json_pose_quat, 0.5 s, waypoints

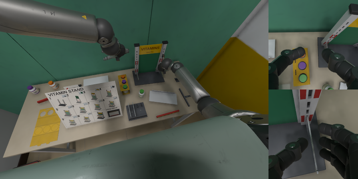R 698 -404 116, 55 -24 -80, -18 -97 17, 16, tips 0 -17 145, 23 16 146, 0 16 147, -23 16 146. L 664 -52 372, 68 -19 -70, -15 -98 12, 25, tips 0 22 145, 23 -102 129, 0 -20 147, -23 -102 129. Base. Camera 124 -18 786, 52 -12 -84, -23 -97 0
{"right": {"position": [0.698, -0.404, 0.116], "rotation": [0.109, 0.947, -0.061, 0.296], "gripper": 0.016, "thumb": [0.000, -0.017, 0.145], "index": [0.023, 0.016, 0.146], "middle": [0.000, 0.016, 0.147], "ring": [-0.023, 0.016, 0.146]}, "left": {"position": [0.664, -0.052, 0.372], "rotation": [0.085, 0.922, -0.048, 0.375], "gripper": 0.025, "thumb": [0.000, 0.022, 0.145], "index": [0.023, -0.102, 0.129], "middle": [0.000, -0.020, 0.147], "ring": [-0.023, -0.102, 0.129]}, "base": [0.000, 0.000, 0.000]}

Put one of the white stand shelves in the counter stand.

{"right": {"position": [0.699, -0.406, 0.116], "thumb": [0.000, -0.018, 0.145], "index": [0.023, 0.017, 0.146], "middle": [0.000, 0.017, 0.146], "ring": [-0.023, 0.017, 0.146]}, "left": {"rotation": [0.084, 0.922, -0.048, 0.374], "thumb": [0.000, 0.023, 0.145], "index": [0.023, -0.103, 0.129]}}
